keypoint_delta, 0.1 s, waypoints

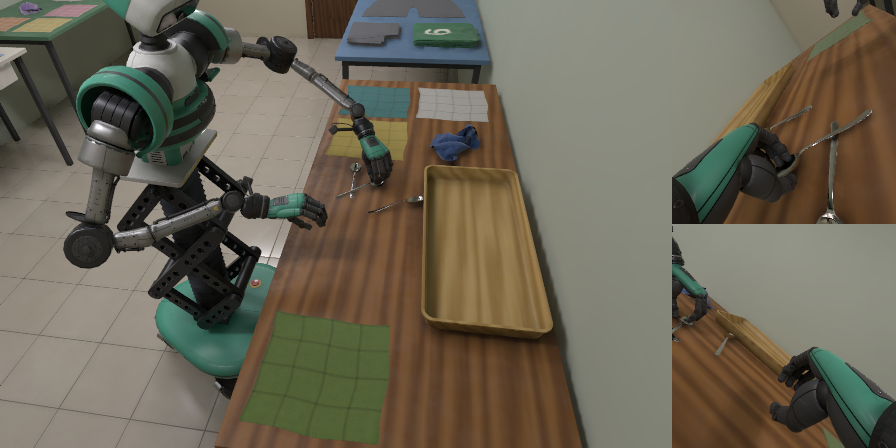R -84 789 909, 57 82 6, 81 -58 8, 30, tips 15 24 124, 21 69 125, 4 70 125, -12 70 122, -28 72 109. L 98 879 1222, 11 97 -23, -41 26 88, 18, tips 15 -30 125, 21 -64 125, 4 -64 125, -12 -64 121, -28 -65 110. Base. Camera 1680, -2 66 75, 100 3 0

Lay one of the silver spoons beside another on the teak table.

R499500501497502499504497499t500500500i500500500m500501500r500502500l500500500 L500499500504498491497503508t500492499i500505499m500502500r500503500l501503500 B500500500
